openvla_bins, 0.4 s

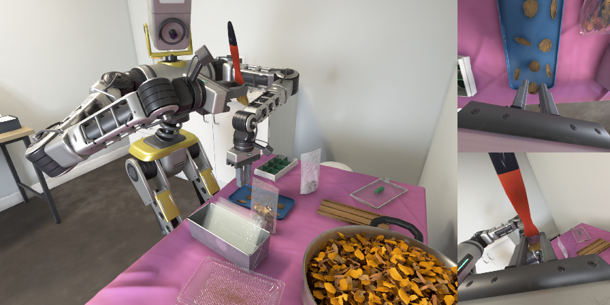R 20 -151 614, 71 -25 66, 68 50 -54, 25. L 49 97 880, 0 92 40, -74 27 -61, 23. Base. Camera 520, -4 -91 -42

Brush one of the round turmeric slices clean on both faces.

129 128 128 128 128 128 35 145 69 87 100 77 144 49 128 128 128
